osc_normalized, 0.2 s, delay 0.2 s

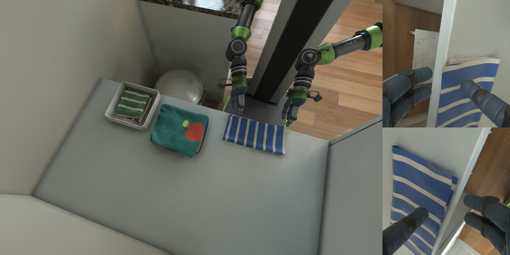R 415 -115 45, 44 27 -86, -73 -46 -51, 40, tips 0 -29 146, 12 28 147, -12 28 147. L 380 90 42, 53 10 -84, 83 16 54, 32, tips 0 25 146, 12 -24 147, -12 -24 147. Base. Camera 847 -91 831, -32 -20 -93, -43 90 -5

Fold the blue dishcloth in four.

[0.010, 0.076, 0.035, -0.034, 0.047, 0.108, 0.36, 0.000, 0.000, 0.000, 0.000, 0.000, 0.000, 0.000, 0.000, 0.000, -0.035, 0.019, 0.033, -0.003, 0.009, 0.001, 0.49, 0.000, 0.000, 0.000, 0.000, 0.000, 0.000, 0.000, 0.000, 0.000, 0.000, 0.000, 0.000]
